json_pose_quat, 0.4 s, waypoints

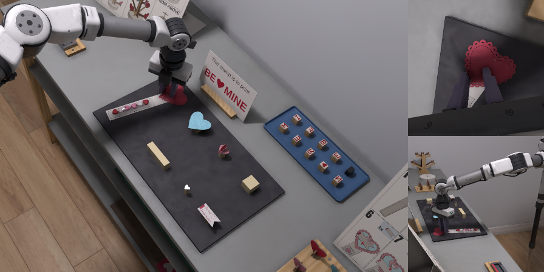R 885 73 26, -4 6 -100, 44 -90 -7, 23. Base. Camera 330 -573 1040, 43 37 -82, 74 -66 9
{"arm": {"position": [0.885, 0.073, 0.026], "rotation": [0.032, -0.974, -0.225, 0.013], "gripper": 0.023}, "base": [0.000, 0.000, 0.000]}

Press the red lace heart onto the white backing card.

{"arm": {"position": [0.886, 0.071, 0.028], "rotation": [0.108, -0.968, -0.224, 0.033], "gripper": 0.017}}
